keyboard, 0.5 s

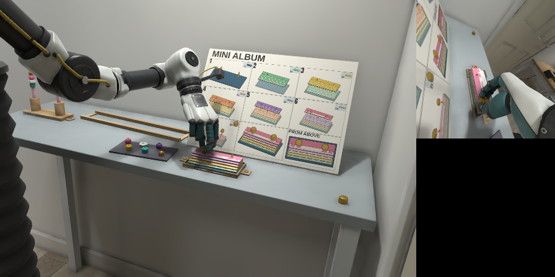R 7 347 842, 1 100 1, 49 0 -87, 11, tips 15 33 124, 25 56 125, 6 60 125, -10 43 56, -22 42 51. Base. Camera 390, 2 36 93, 100 -4 0

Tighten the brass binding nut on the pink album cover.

> w1 e13 x11
